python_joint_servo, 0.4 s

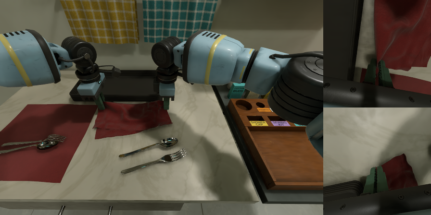R joints 129 5 -99 61 99 -86 -35, 613 -18 831, -1 -1 -100, -100 1 1, 3. L joints 134 34 -107 78 -78 81 -48, 614 232 831, -1 -1 -100, -100 0 1, 8. Torso joints 301. Base. Head 0 45. Camera 228 0 1204, 71 0 -71, 0 -100 0
right.servo_j([2.256, 0.083, -1.735, 1.057, 1.733, -1.493, -0.603])
right.gripper.move(0.003)
left.servo_j([2.346, 0.595, -1.865, 1.363, -1.367, 1.421, -0.846])
left.gripper.move(0.008)
torso.move(0.301)
base.move(0.000, 0.000, 0.000)
head.move(0.001, 0.784)

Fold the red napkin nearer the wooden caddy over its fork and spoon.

right.servo_j([2.219, 0.039, -1.738, 0.940, 1.716, -1.483, -0.673])
right.gripper.move(0.002)
left.servo_j([2.306, 0.550, -1.864, 1.265, -1.375, 1.403, -0.895])
